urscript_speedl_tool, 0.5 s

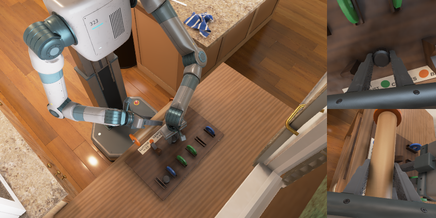R -42 1133 565, 72 65 24, 64 -47 -61, 49. L 43 1220 502, 0 100 1, -81 1 -58, 37. Base. Camera 1248, -1 87 49, 100 1 0

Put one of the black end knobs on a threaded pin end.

speedl(in_tool([0.000, 0.000, 0.000, 0.00, 0.00, 0.00]), a=5) # right
rq_move(177) # right
speedl(in_tool([-0.003, -0.020, -0.104, -0.13, 0.01, -0.21]), a=5) # left
rq_move(202) # left
set_base([0.000, 0.000, 0.000])
